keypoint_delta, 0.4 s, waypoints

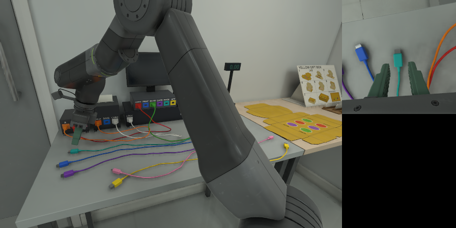R -331 338 547, -33 94 -9, -26 0 96, 28. Base. Camera 1195, 1 39 92, 100 -3 0

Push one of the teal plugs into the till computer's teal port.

R491541496 B500500500
